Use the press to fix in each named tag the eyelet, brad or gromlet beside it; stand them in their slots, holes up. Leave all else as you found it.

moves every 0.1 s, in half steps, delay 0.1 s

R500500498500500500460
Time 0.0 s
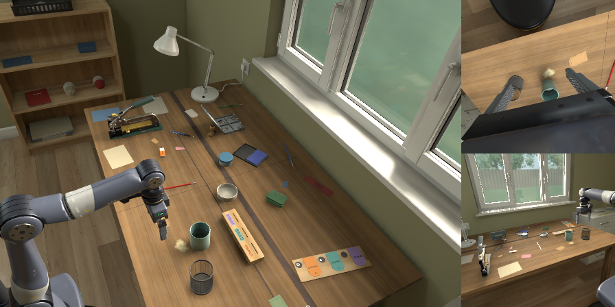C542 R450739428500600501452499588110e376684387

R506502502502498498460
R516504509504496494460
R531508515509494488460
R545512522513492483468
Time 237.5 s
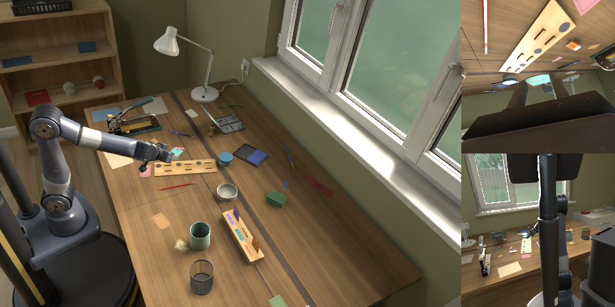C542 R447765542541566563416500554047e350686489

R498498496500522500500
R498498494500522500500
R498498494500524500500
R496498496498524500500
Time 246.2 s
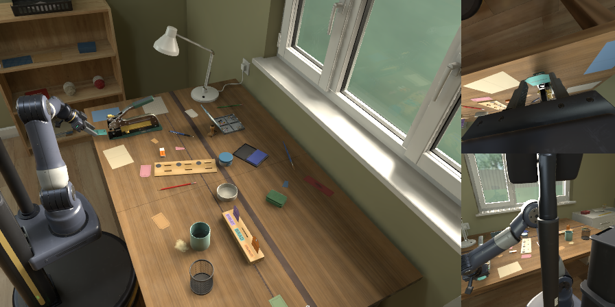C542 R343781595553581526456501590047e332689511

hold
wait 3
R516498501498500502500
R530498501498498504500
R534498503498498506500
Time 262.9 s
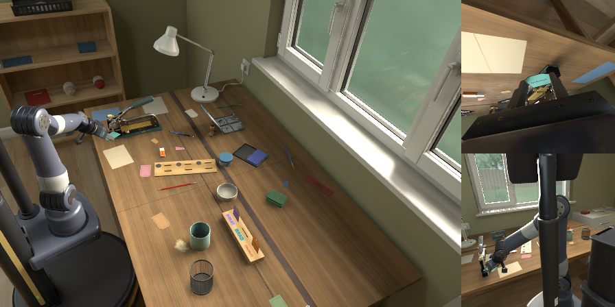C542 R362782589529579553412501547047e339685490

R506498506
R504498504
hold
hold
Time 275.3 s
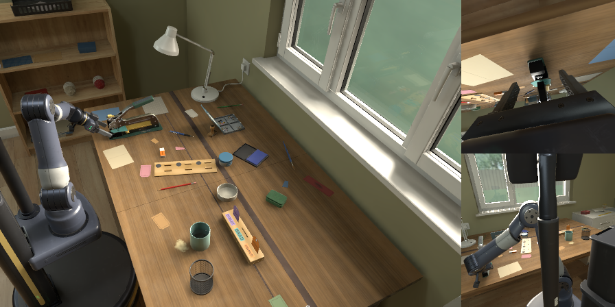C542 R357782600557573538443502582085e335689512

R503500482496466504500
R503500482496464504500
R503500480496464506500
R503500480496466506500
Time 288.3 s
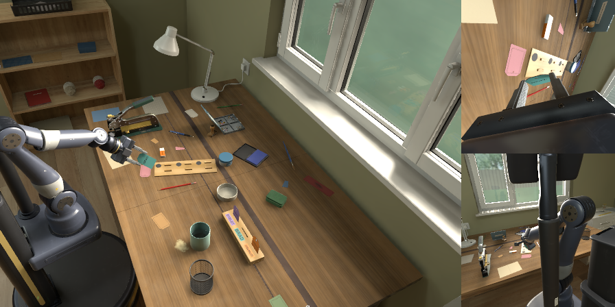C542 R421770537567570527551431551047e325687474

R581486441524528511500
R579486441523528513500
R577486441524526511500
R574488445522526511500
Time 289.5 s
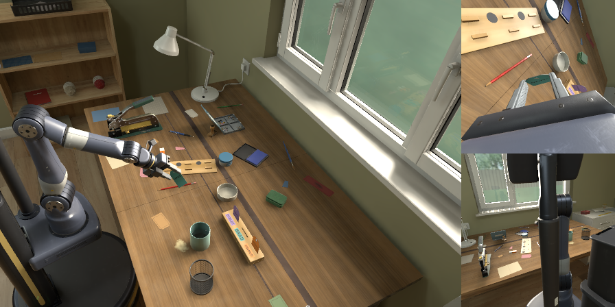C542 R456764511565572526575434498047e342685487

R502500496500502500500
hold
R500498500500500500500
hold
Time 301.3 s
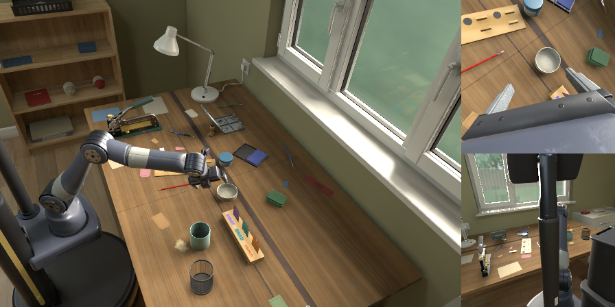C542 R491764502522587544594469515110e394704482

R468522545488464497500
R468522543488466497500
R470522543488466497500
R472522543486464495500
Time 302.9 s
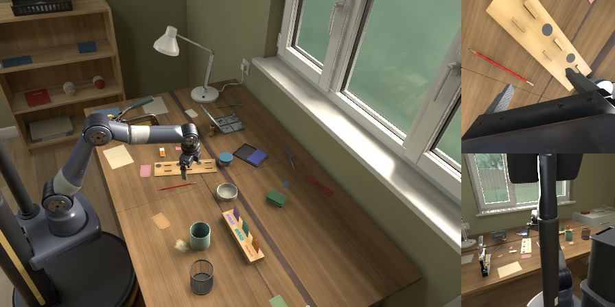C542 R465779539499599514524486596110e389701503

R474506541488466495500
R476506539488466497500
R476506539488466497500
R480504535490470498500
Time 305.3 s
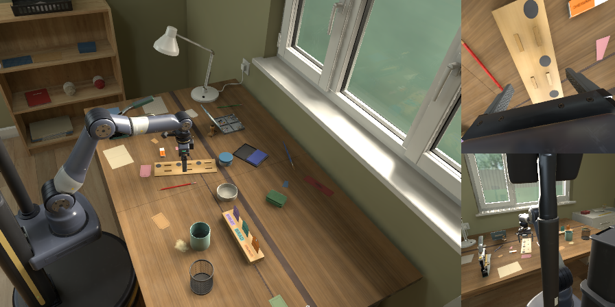C542 R459788553500600499485501599110e388704513

R500534500
R500528500
R500520498
R500514498
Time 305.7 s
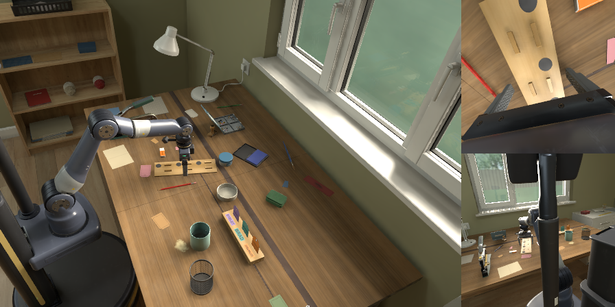C542 R459793553500600499485501599110e389705514

R498508498
R498502500
hold
R498498500500498500460
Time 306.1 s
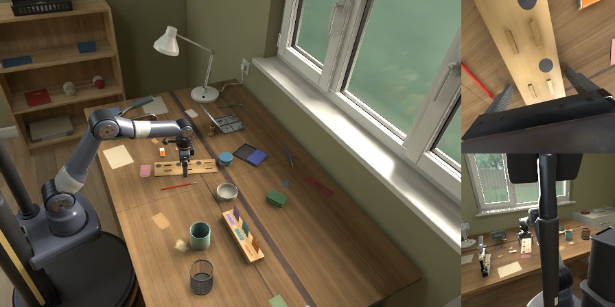C542 R459794553500600500485500599110e390706514

R498498498500498500460
R498498498500500500460
R500500498500500500460
R500500500500500500490
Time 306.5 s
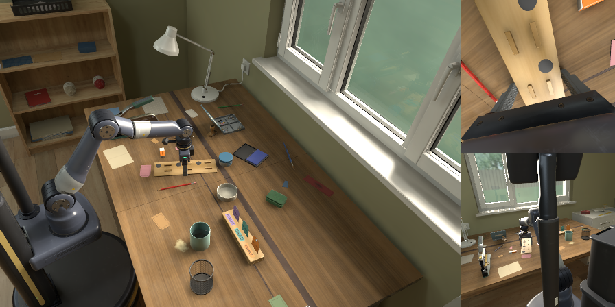C542 R459794553500600499485500599091e390706514

R500500500500500500490
R498500498500500500490
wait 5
R500488500
R498476498
R496466496
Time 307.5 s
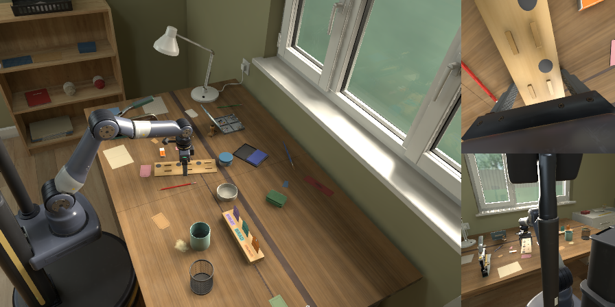C542 R459793553500600499485501599091e389705514

R494460492
R483456479
R470456463
R460456452
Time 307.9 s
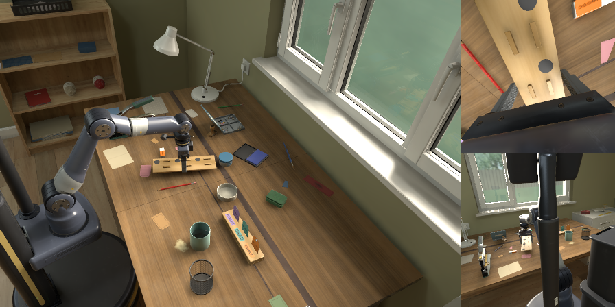C542 R455783548500600500485500599091e384700510

R456456448
R456458448
R456458448
R460460450
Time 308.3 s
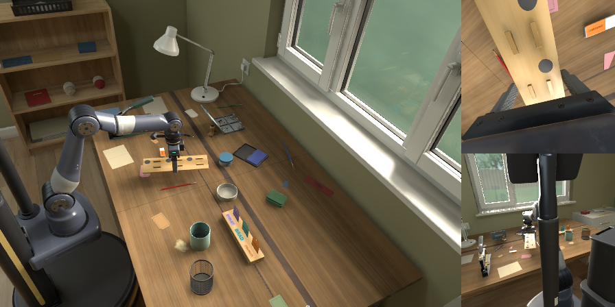C542 R446774537500600500485500599091e372693502

R464466458
R473474469
R485484481
R492492490
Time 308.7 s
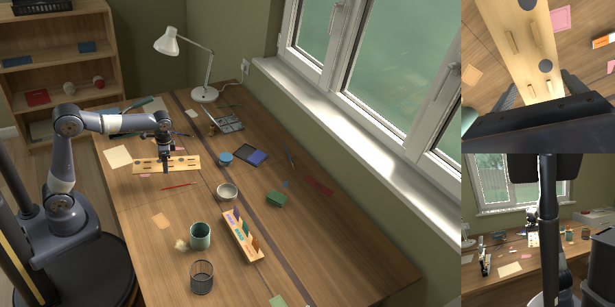C542 R440769530500600500485500599091e365689498

hold
hold
hold
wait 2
R500494500
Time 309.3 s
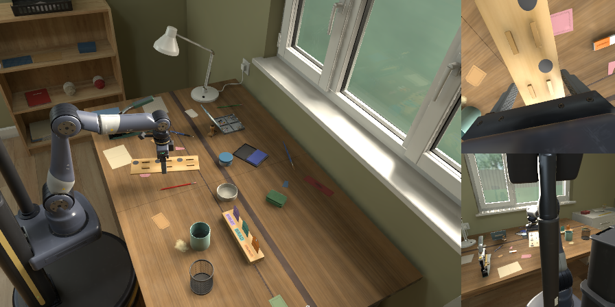C542 R440769530500600499485501599091e365689497

R500488500e498488500
R498480500e498478500
R498472498e500470500
R500464498e500464500
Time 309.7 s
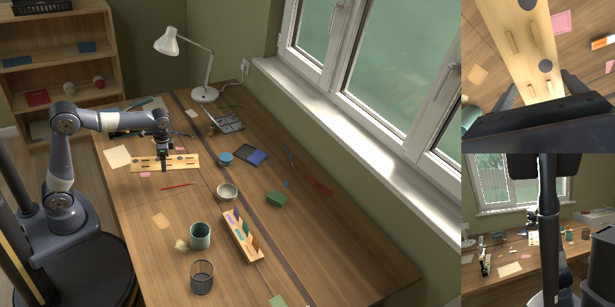C542 R440764530500600499485501599091e364685497

R500456500e500458500
R500452500e498456500
R500446498e496456498
R498450498e498458498
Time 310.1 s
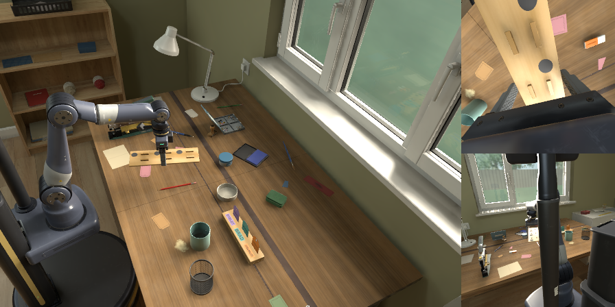C542 R440753530500600500485500599091e364676497

R498456500e498460500
R500460500e500460500
R500460498e500458500
R500458498e498458500
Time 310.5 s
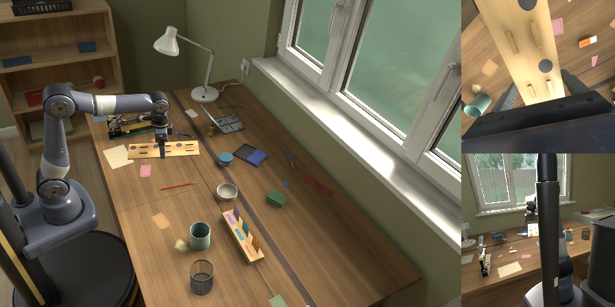C542 R440744530500600499485501599091e364667497

R498454500e498458500
R498458500e498458500
R500458498e500458500
R500458498e500458500
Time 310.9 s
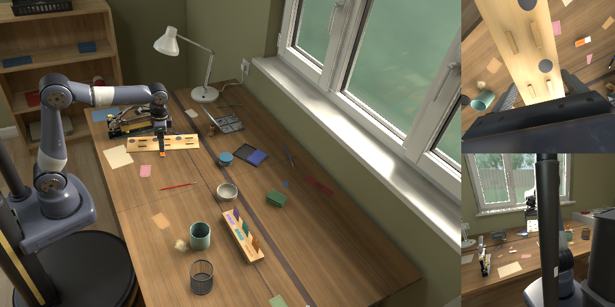C542 R440735530500600499485501599091e364658497

R500456500e498458500
R498458500e498458500
R498456498e498458500
R500458498e498458500
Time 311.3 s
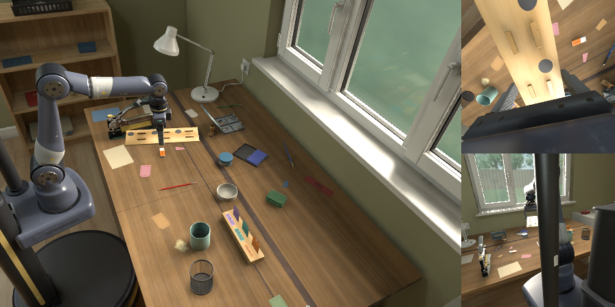C542 R440727530500600499485501599091e364649497

R500456500e500458500
R500456500e500458500
R500458498e498460500
R500460498e498460500
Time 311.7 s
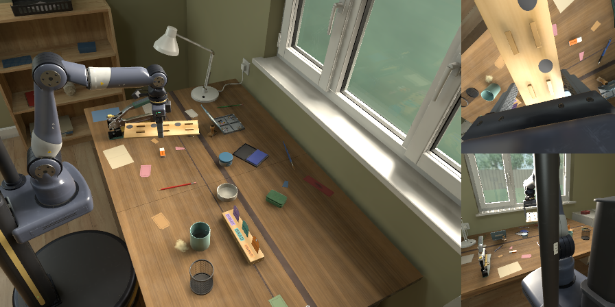C542 R440716530500600499485501599091e364640497

R498460498e498460500
R498458500e498460500
R500456500e498458500
R500460500e500458500
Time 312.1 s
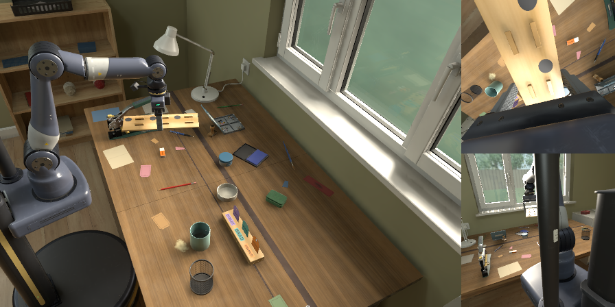C542 R440707530500600499485501599091e364631497

R500458498e500458500
R498458498e498458500
R498456498e498458500
R500458500e500458500
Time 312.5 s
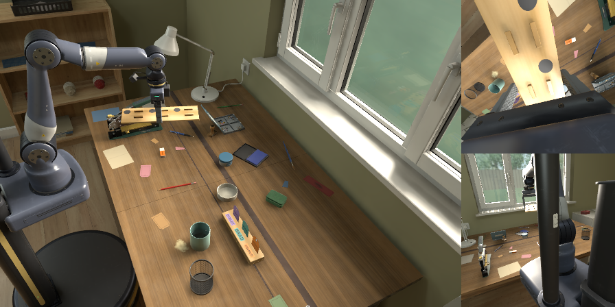C542 R440698530500600499485501599091e364622497

R500460500e500458500
R500466498e500458500
R498472498e500464500
R498480498e500476500
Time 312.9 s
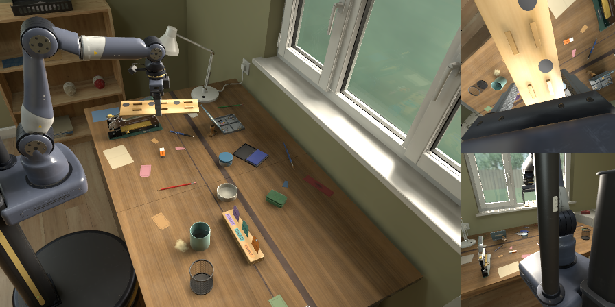C542 R440692530500600499485501599091e364613497

R500488500e500488500
hold
hold
hold
B501499500
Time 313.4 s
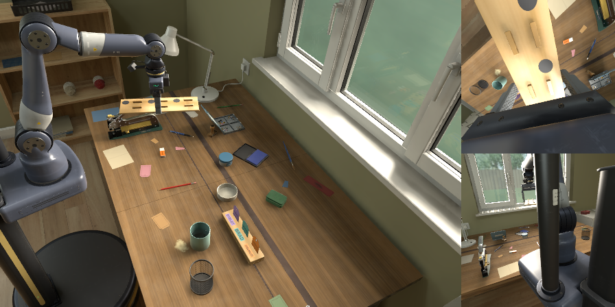C542 R440691530500600499485501599091e365612497

B504494498
R500498498 B508487496
B513480495
B518474493
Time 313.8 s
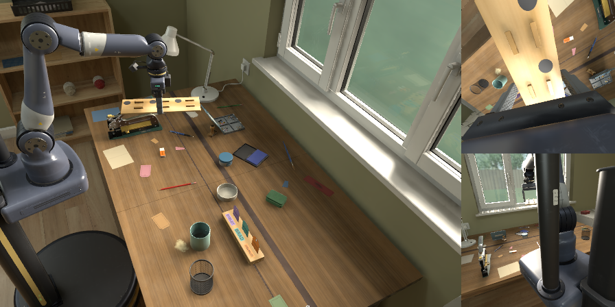C542 R444691528500600499485501599091e370612495

B522468491
B526463490
B530457488
B532452487
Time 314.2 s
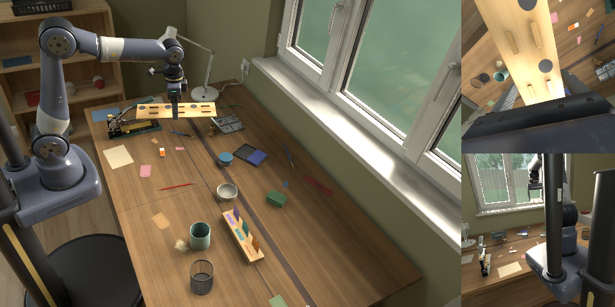C542 R463691519500600499488501599091e389612488

B535448486
B537446485
B538444484
B539442484
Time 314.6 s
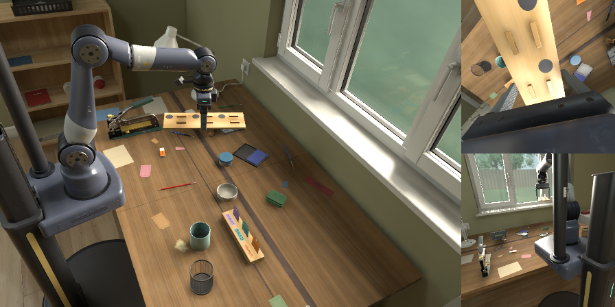C542 R491691504500600499493501600091e417612476

B539442484
B539441484
B538443485
B536446485
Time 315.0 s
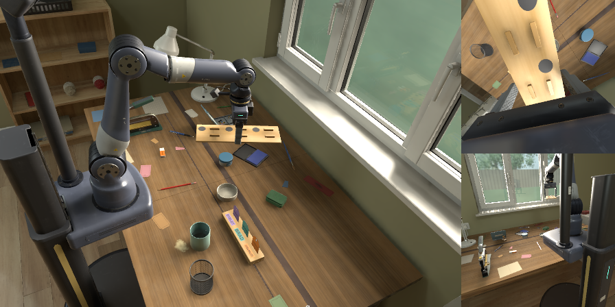C542 R525691484500600499498501600091e446612462

B535449486
B533452487
B529457488
B526461489
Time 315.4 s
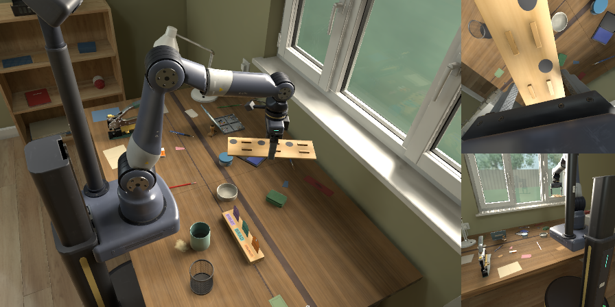C542 R546691470500600499502501600091e469612449

B522468491
B518475493
B514480495
B508487497
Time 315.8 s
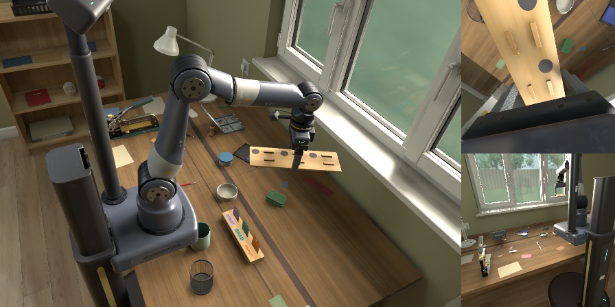C542 R563691459500600500504500600091e482612442

B503494498
hold
hold
hold
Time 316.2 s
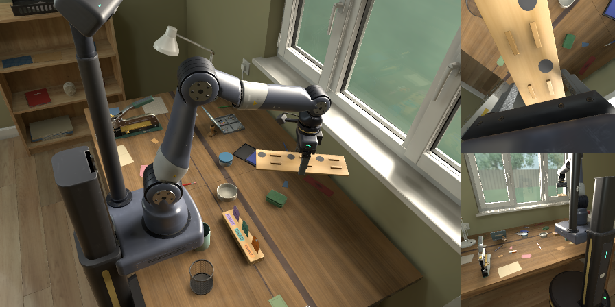C542 R564691458500600499505501600091e483612441

hold
R506514494500498500500
R515532489
R523550483500496500500
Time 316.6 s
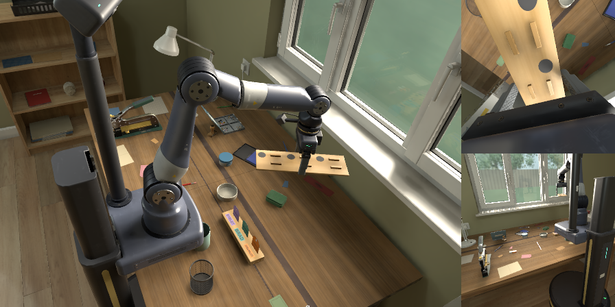C542 R565693457500600499504501600091e486612441

R529562481500494500500
R533570479500492500500
R535574477500492498500
R533574477500494498500
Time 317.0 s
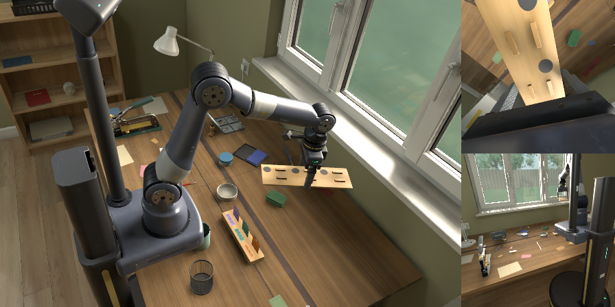C542 R573710452500600499498501600091e496617441

R533572477500494500500
R533572477500494500500
R533572477500494498500
R535572477500492498500
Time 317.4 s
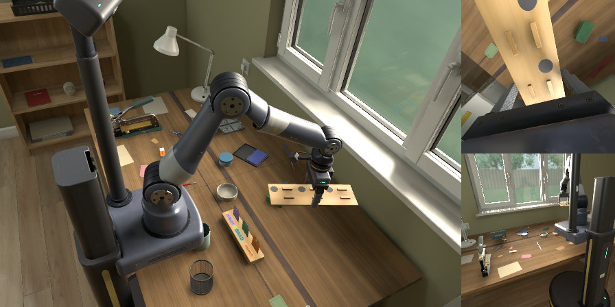C542 R580726448500600499494501600091e508624440

R535572477500492500500
R533572479500494500500
R533574477500494498500
R533576475500492498500
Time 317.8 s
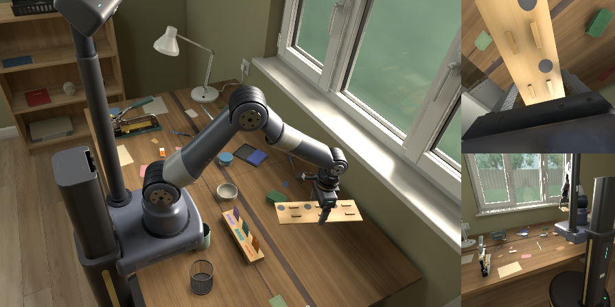C542 R587741444499600499489501599091e520634439

R535576475500492500500
R537578478500492500500
R539582476500492500500
R539584476500492498500
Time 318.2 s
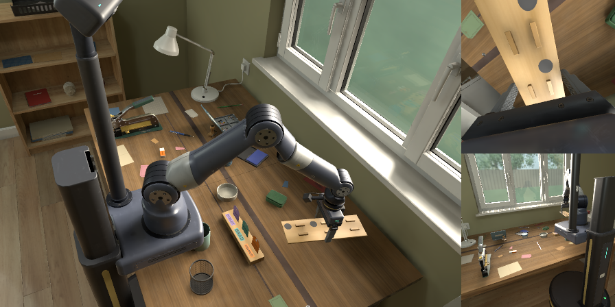C542 R597761438499600499482500598091e532647436

R539584474500492498500
R539584474500494498500
R539584476502494498500
R531576479500494498500
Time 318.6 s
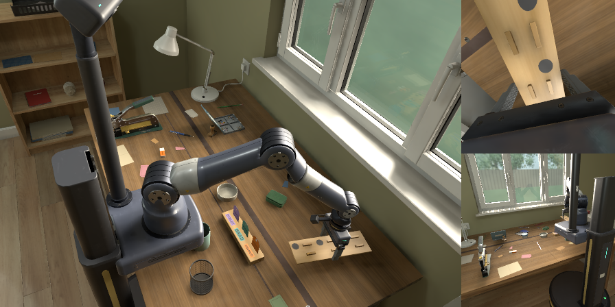C542 R606780433500600500477500597091e541666433

R521566485500494500500
R510548492
R502536498500500498500
R498520500
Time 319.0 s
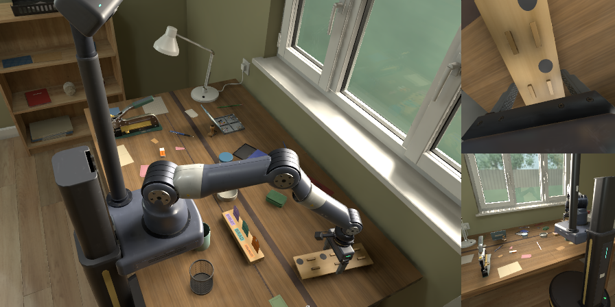C542 R609791430499600500474500597091e545677432

R498510502
R498506500
R498504500
R498502500
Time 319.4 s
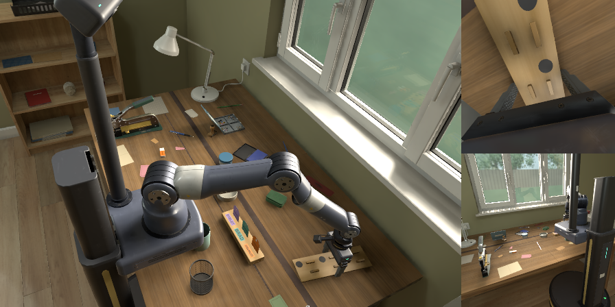C542 R609794430500600500475500597091e545679432

R498500500500500500519
hold
R498500500
hold
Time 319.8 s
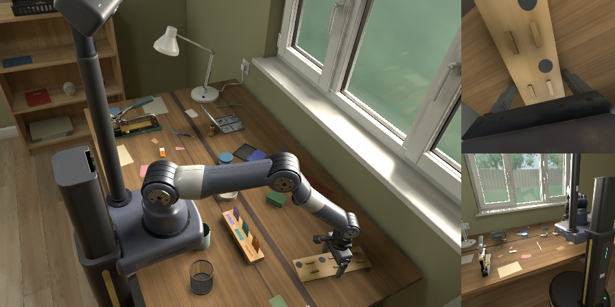C542 R609794430500600500475500597110e545679432

hold
hold
R498480500
R498458500
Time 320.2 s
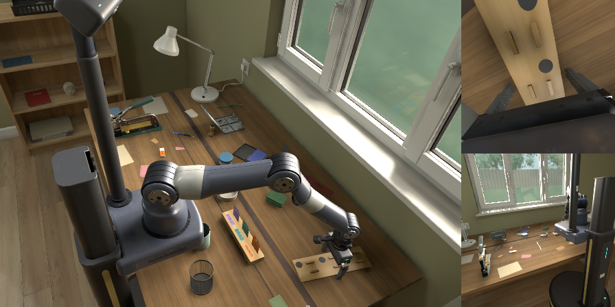C542 R609793430500600500475500597110e545678432

R498438500
R494428498
R486412493
R476402489
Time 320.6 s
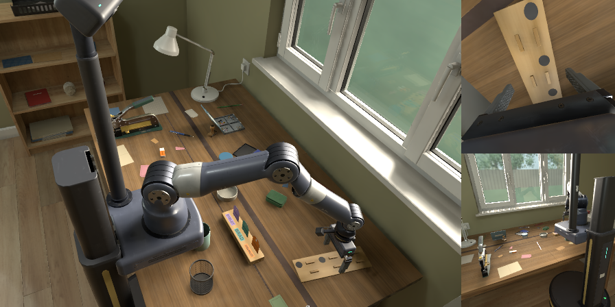C542 R607775429500600500475500597110e541665432

R472394489
R473396487
R475404487
R476420489
